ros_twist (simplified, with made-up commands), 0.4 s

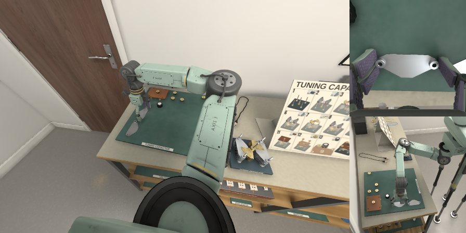R 667 257 19, 0 0 -100, -100 6 0, 96. Base. Camera 234 12 495, 67 10 -74, 15 -99 0

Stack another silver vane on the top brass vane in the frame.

twist: {linear: {x: -0.009, y: -0.036, z: 0.120}, angular: {x: 0.00, y: 0.00, z: 0.00}}
gripper: {position: 0.088}
cmd_vel: {linear: {x: 0.000, y: 0.000}, angular: {z: 0.000}}
